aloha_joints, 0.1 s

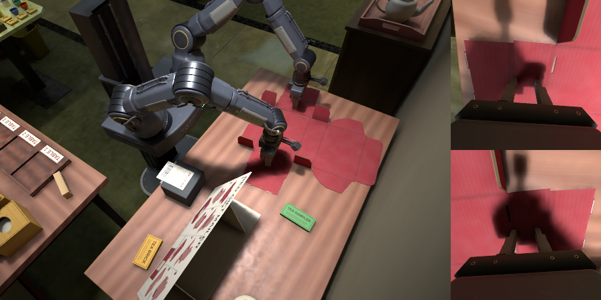R joints -15 60 1 83 -28 46 37, 525 -51 15, 0 0 -100, 1 -100 0, 38. L joints 0 50 -13 89 -15 41 4, 522 265 15, 0 0 -100, 1 -100 0, 37. Torso joints 498. Base. Camera 688 -623 955, -30 47 -83, 89 45 -7
[-0.005, 0.864, -0.233, 1.545, -0.259, 0.709, 0.064, 0.34, -0.265, 1.046, 0.015, 1.449, -0.497, 0.805, 0.639, 0.34, 0.498, 0.000, 0.000, 0.000]

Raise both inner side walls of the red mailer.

[0.005, 0.866, -0.231, 1.546, -0.260, 0.703, 0.053, 0.35, -0.269, 1.051, 0.014, 1.449, -0.497, 0.802, 0.644, 0.35, 0.497, 0.000, 0.000, 0.000]
